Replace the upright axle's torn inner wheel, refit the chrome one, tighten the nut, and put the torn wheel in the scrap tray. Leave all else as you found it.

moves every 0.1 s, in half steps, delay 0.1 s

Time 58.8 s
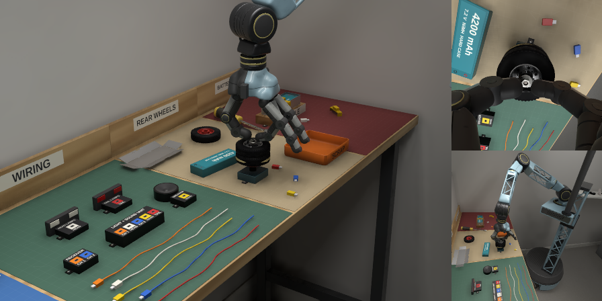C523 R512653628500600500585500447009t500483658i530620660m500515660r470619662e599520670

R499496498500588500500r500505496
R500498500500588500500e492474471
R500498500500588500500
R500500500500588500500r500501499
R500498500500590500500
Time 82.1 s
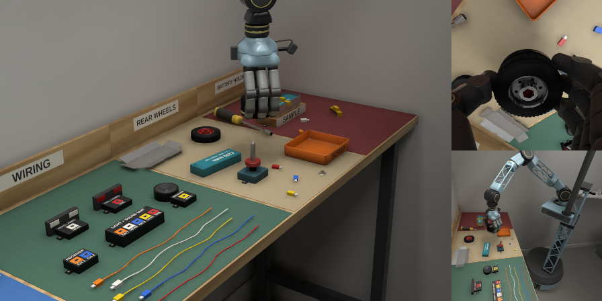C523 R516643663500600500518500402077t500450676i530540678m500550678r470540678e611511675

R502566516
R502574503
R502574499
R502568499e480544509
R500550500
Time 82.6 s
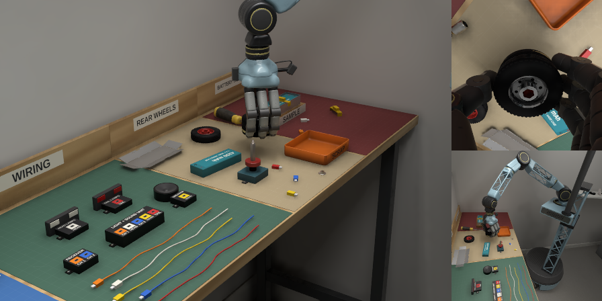C523 R516661667500600500518500402077t500450676i530540678m500550678r470540678e606522677

R502532499
R502512499
hold
hold
hold
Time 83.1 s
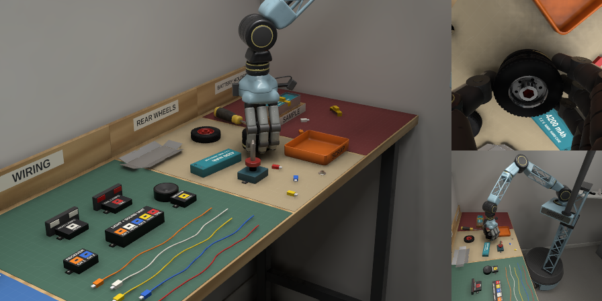C523 R516668667500600500518500402077t500450676i530540678m500550678r470540678e604525678

hold
R500502500
R500508500
R500514500
R500516500
R502514499
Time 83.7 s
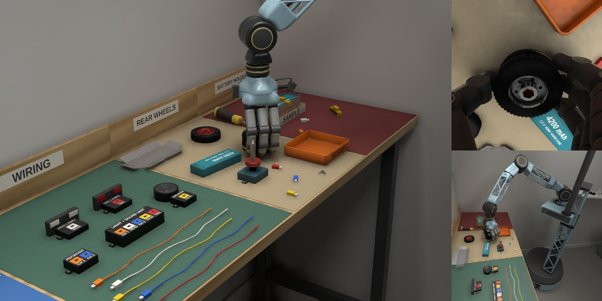C523 R516670667500600500518500402077t500450676i530540678m500550678r470540678e604527678

R502510499t500516498i500493499m500488499r500494499
R500506500t500505500i500498500m500496500r500498500
Rt500499500i500501500m500501500r500501500
hold
Ri500501500m500501500r500501500
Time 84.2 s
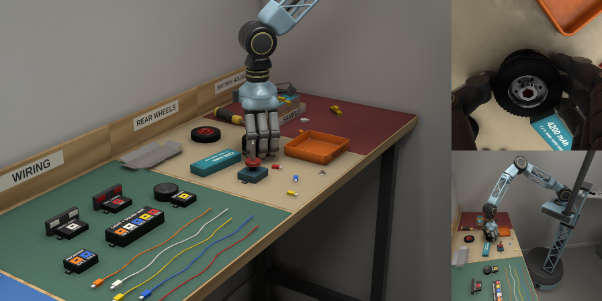C523 R516672667500600500518500402080t500448676i530541678m500552678r470541678e603528678

Rt500499500i500501500m500501500r500501500
Rt500498500i500503500m500503500r500503500
Rt500493500i500510500m500507500r500510500
Rt500490500i500515500m500509500r500516500
Rt500489500i500515500m500510500r500516500
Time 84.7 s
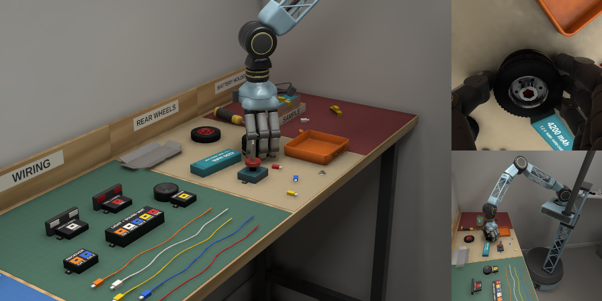C523 R516672667500600500518500402089t500444676i530548678m500557678r470547678e603528678

Rt500489500i500513500m500511500r500514500
Rt500493500i500509500m500507500r500509500
Rt500497500
Rm500500499
Rm500498500
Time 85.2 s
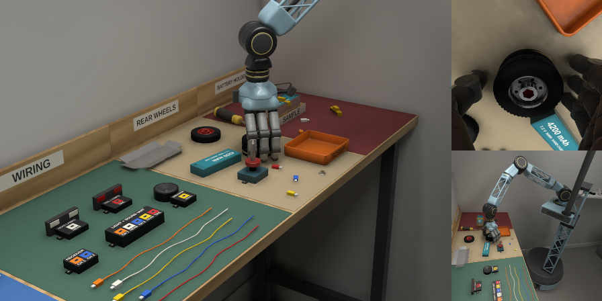C523 R516672667500600500518500402109t500434676i530564679m500566678r470564678e603528678

Rm500497500
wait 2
R502486499
R502470499
R501444502
R500424500
R500410500
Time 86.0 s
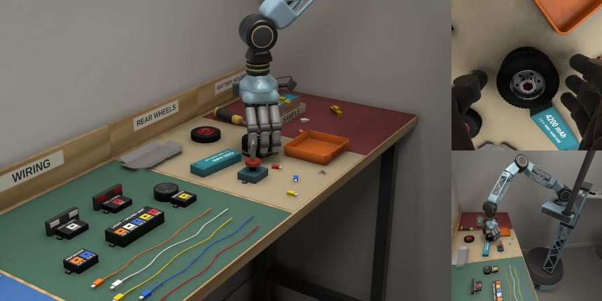C523 R516663667500600500517500402108t500434676i530564679m500565678r470564678e606520677

R498408501t500501500i500499500m500499500r500498500
R485416510500496500500i500500499m500500499r500499500
R472436522500492500500t500507500i500497500m500497500r500496500
R446464541499486498500t500501500i500499500m500498500r500499500e488532511
R424488556499480498500t500505500i500497500m500497500r500497500
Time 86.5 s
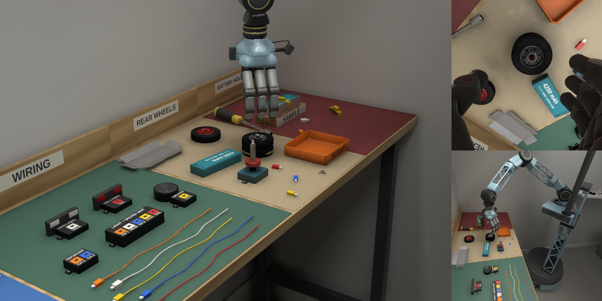C523 R512642670499600500522500402104t500437676i530563678m500564678r470562678e610515676

R413502564500476500500t500498500i500500499m500499500r500501500
R411504565501476502500i500501500
R415502563501476502500i500501500
R418508561501478502500
R436526548503484500500
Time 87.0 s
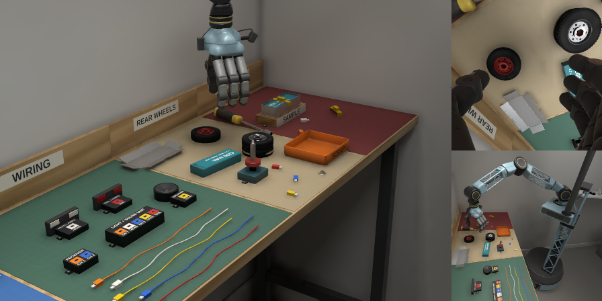C523 R489642687500600499543499410103t500436676i530563678m500562678r470562678e596536675

R459548532503488500500
R479564515
R492572506
R498560501
R502540499
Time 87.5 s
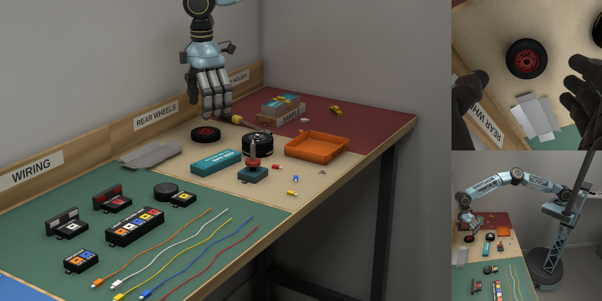C523 R481656693501600499549499413104t500435676i530563678m500562678r470562678e588551672

R502518499
hold
hold
R503518500500498500500t500502500i500498500m500498500r500499500
R504538499500496500500t500505500i500495500m500495500r500495500e502526506
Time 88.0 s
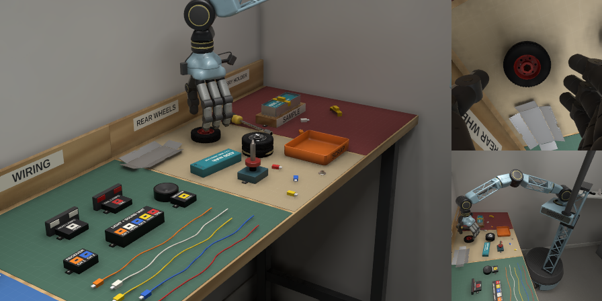C523 R481660693500600500549500413104t500435676i530563678m500562678r470562678e588553672

R502548499t500505500i500497500m500498500r500498500
R502544499t500500499m500499500
R502532499t500501500i500498500m500498500r500498500
R503522500t500505500i500495500m500495500r500496500
Rt500499500i500498500m500499500r500499500
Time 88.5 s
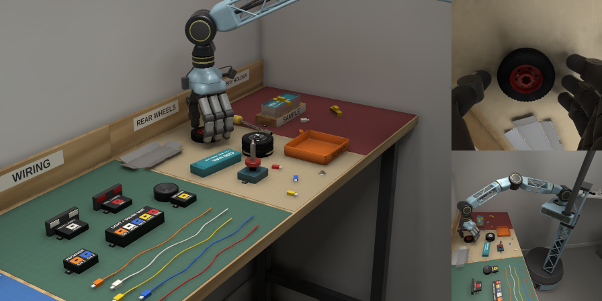C523 R482671693501600500550499414097t500439676i530559678m500559678r470559678e587560673

Rt500502500i500498500m500499500r500499500
R500498500t500499500i500498500m500498500r500498500
Rt500504500i500495500m500494500r500495500
Rt500507500i500492500m500491500r500492500
Rt500510500i500489500m500490500r500490500
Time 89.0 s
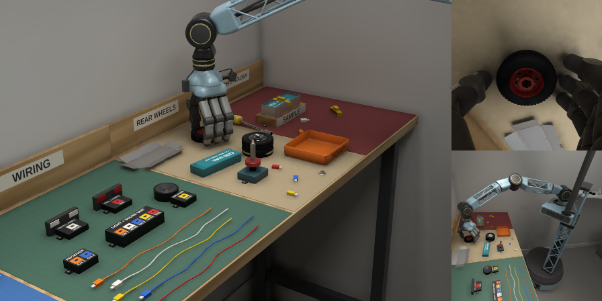C523 R482672693500600500550500414088t500442676i530553678m500553678r470554678e587560673

Rt500510500i500488500m500489500r500489500
Rt500505500i500488500m500501500r500488500
Rt500500499i500500501m500499500r500494500
Rt500507500i500500499m500495500r500500499
Rt500515498i500497499m500489499r500498499
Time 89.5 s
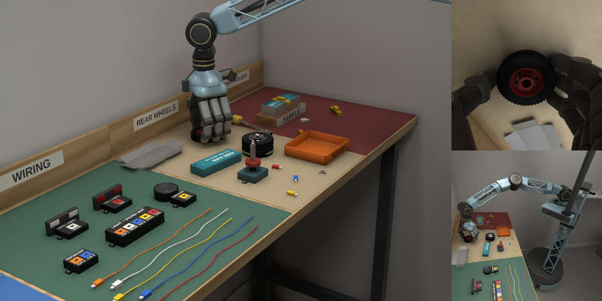C523 R482672693500600500550500414079t500447676i530542678m500550678r470541678e587560673

Rt500521498i500492499m500487499r500494499
Rt500519497i500493499m500486498
Rt500521497i500491499m500482498r500491499
Rr500491499
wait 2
R500486500
R500470500
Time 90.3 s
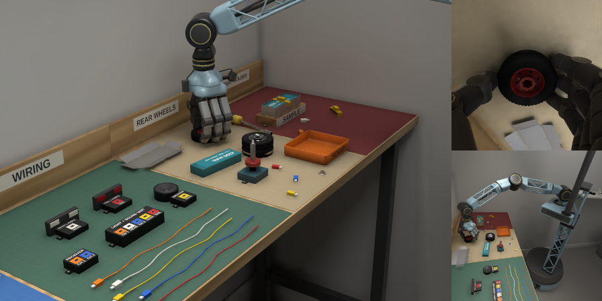C523 R482671693500600500550500414075t500451676i530540678m500549678r470541678e587559673

R500446500
R502426499
R502412499
R503412498
R506422488500502500500e517450503
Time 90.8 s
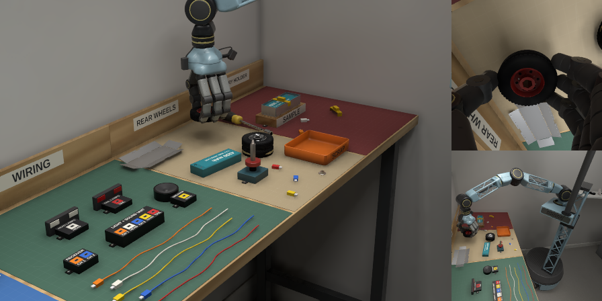C523 R482652693500600500550500414075t500451676i530540678m500549678r470541678e590546673

R515436470500504500500e522448507
R529460440500508500500
R541484412500514500500
R549498399499516498500
R550500398499516498500
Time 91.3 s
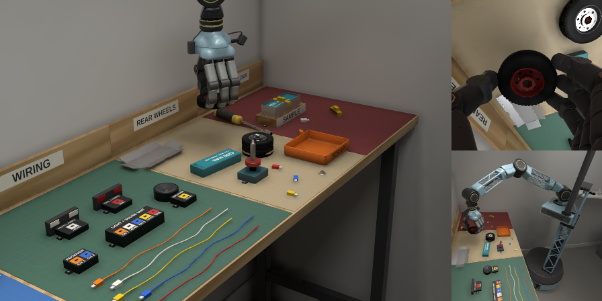C523 R490643675500600501542501409075t500451676i530540678m500549678r470541678e597529673

R549498396497516500500
R548498395497516500500e513450484
R548498398499516498500e509454479
R548500398499516498500
R549498396499516498500
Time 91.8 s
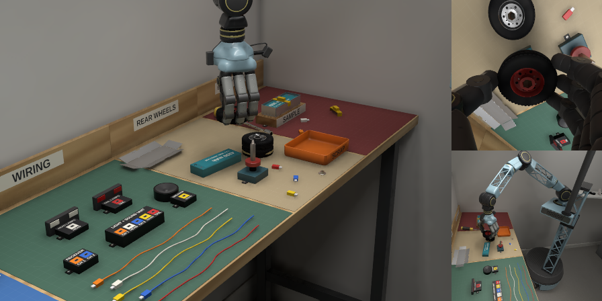C523 R503643647500600501527501404075t500451676i530540678m500549678r470541678e600514666

R547500400499514498500
R539510416497512500500
R528520439497508500500
R514514468499504498500
R506504491
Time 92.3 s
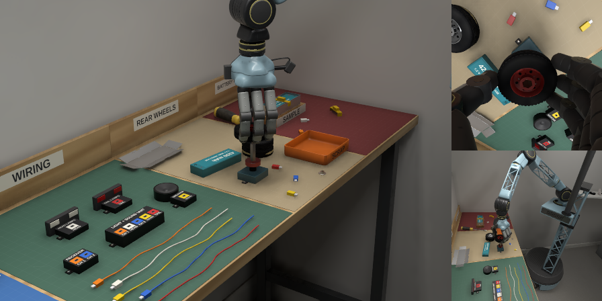C523 R511646628500600500518500402075t500451676i530540678m500549678r470541678e598507658

hold
hold
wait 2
R500500500
hold
hold
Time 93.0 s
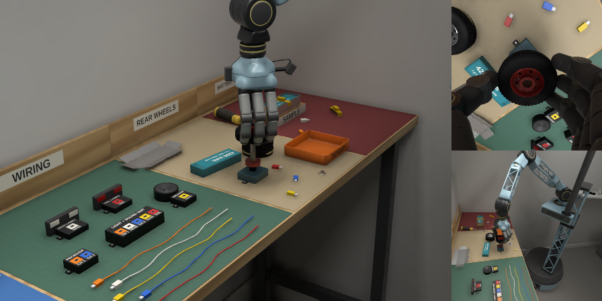C523 R511646628500600500518500402075t500451676i530540678m500549678r470541678e598507659

R500498500
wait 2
R500506500
R501512502
R501516502500502500500
R500518500
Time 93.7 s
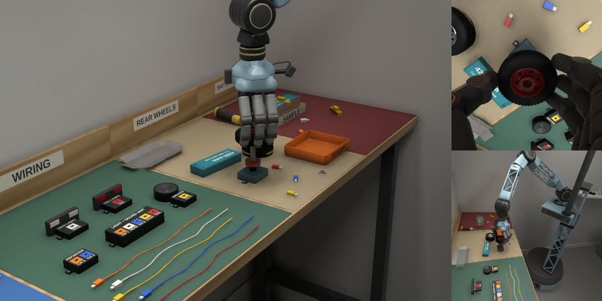C523 R511648628501600500517500402075t500451676i530540678m500549678r470541678e597508659

R500520500
R500524500
R500528500
R500538500
R500532500
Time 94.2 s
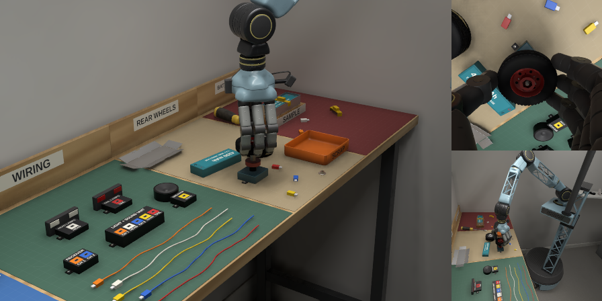C523 R512655628501600500517500401075t500450676i530539678m500549678r470540678e595512659

R500528500
R500524500
R499516498e495514506
R499506498
hold
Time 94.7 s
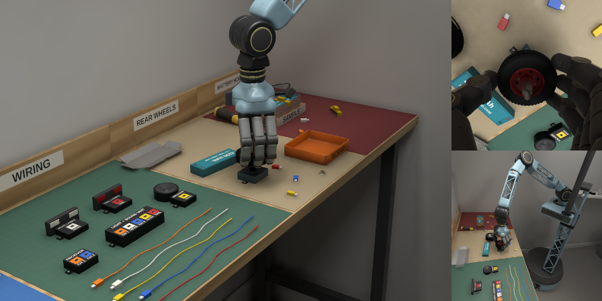C523 R512660628500600500517500401075t500450676i530539678m500549678r470540678e593516660

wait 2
Rt500510499i500496499m500491499r500496499
Rt500499500i500499500m500499500r500499500
Ri500501500m500501500r500501500
hold
Rt500501500i500502500m500501500r500502500
Rt500499500i500502500m500501500r500502500
R500500500t500496500i500506500m500505500r500506500
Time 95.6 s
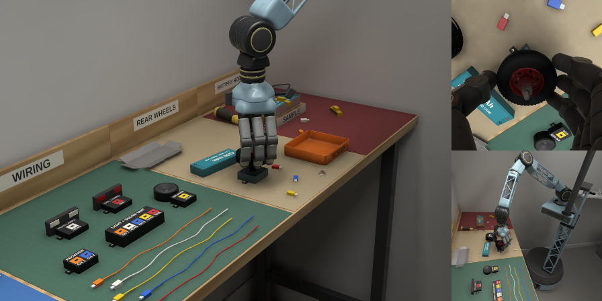C523 R511660628500600500517500401080t500448676i530541678m500551678r470542678e593516660

Rt500491500i500514500m500509500r500512500
Rt500489500i500517500m500511500r500515500
Rt500491500i500514500m500509500r500513500
Rt500496500m500504500
Ri500503500
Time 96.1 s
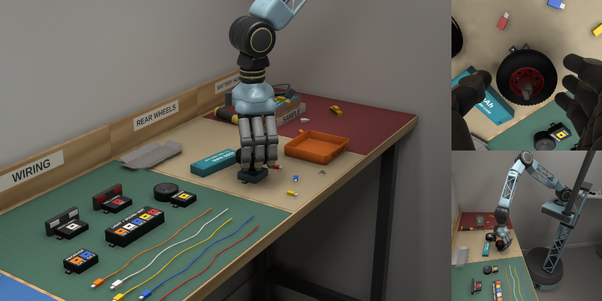C523 R511661628500600500517500401102t500437676i530559678m500563678r470558678e593516660

Rm500499500
Rm500498500
R500492500
R500476500
R501450502
R501424502
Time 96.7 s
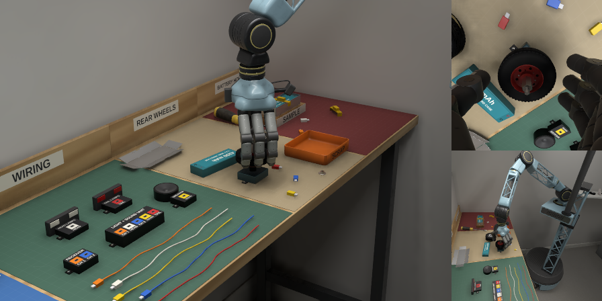C523 R511655628500600500517500401101t500437676i530560678m500561678r470560678e595512660

R502422499
R502442499
R499468498
R500488500
hold
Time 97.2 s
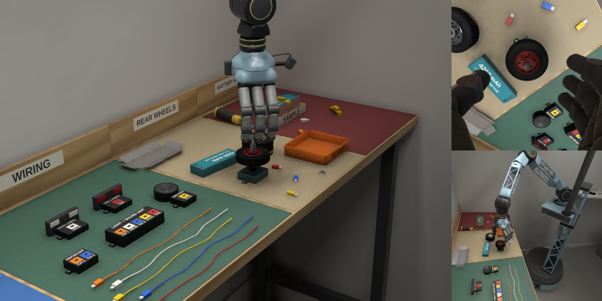C523 R511642628500600500517500401101t500437676i530560678m500561678r470560678e600505659

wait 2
R502498516t500498500i500502500m500501500r500503500
R504498534
R510500562
R511500585
R513500601
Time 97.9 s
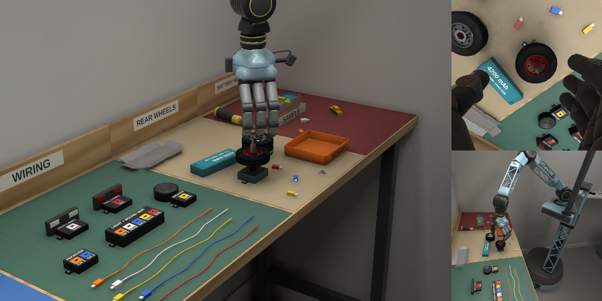C523 R513642638500600500517500401103t500436676i530562678m500562678r470562678e604506664

R515502604e537516549
R516506602500498500500
R513512594
R508534563
R503554532
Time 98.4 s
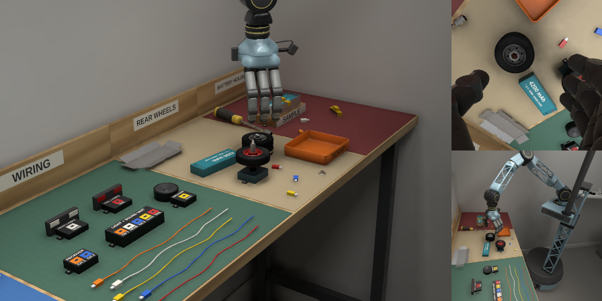C523 R516644664500600499518499402103t500436676i530562678m500562678r470562678e611512675

R501554512
R501538502
R502516499501500502500
R502506499
hold
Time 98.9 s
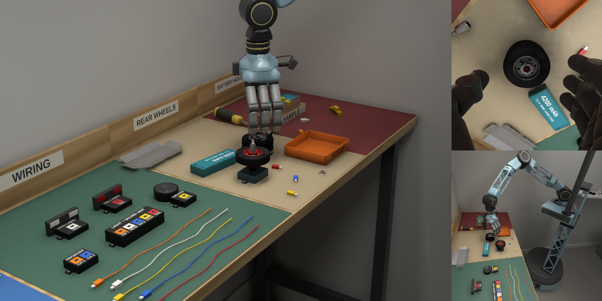C523 R516654666500600500518500402103t500436676i530562678m500562678r470563678e609516676

hold
R499516498t500503500i500498500m500499500r500498500
R499536498t500504500i500496500m500496500r500495500
R499548498t500506500i500497500m500498500r500497500
R499544498t500500499i500499500
